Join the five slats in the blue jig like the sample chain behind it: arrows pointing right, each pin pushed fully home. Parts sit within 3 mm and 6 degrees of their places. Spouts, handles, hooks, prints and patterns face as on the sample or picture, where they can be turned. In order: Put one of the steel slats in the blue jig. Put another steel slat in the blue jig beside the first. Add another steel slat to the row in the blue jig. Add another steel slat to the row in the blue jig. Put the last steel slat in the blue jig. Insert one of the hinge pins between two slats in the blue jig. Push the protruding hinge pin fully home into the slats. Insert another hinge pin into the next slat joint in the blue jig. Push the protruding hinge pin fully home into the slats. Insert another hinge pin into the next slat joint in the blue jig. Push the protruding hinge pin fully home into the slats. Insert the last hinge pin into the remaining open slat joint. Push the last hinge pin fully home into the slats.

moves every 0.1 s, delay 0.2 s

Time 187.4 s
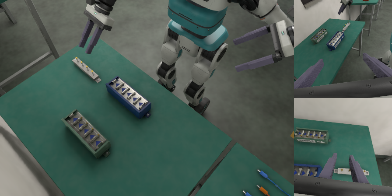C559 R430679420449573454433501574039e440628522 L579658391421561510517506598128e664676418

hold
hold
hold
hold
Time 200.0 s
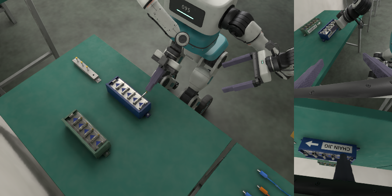C559 R497715389443557441572500431000e486642475 L578694392422561511519506598128e663712417

R499500499494500505500e505505495
R500500500
hold
hold
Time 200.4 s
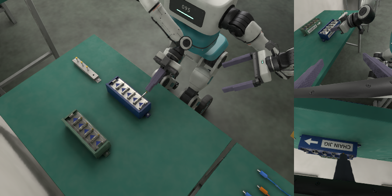C559 R497715389438544435572500431000e490643472 L578694392422561511519506598128e663712417

R497500497
R493500494
R491501494
R489500494
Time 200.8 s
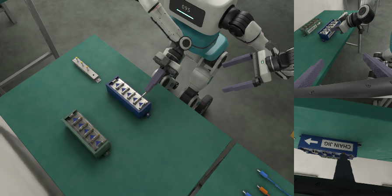C559 R496715388438544435572500431000e490644472 L578694392422561511519506598128e663712418

R486500492
R484500491
R484500491
hold
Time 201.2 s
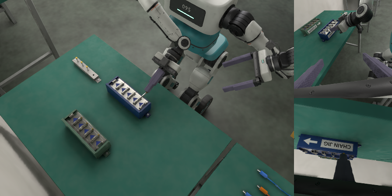C559 R496715388439546435573500432000e488644472 L579694392421561511519506598128e663712418

hold
R482500488
R478500486
R476499484
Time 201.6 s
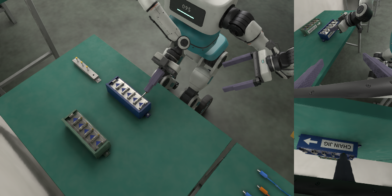C559 R496715388440546435573500432000e488644473 L579694392421561511519506598128e663712418

R474499482
R474500481
R473499481
R474500481
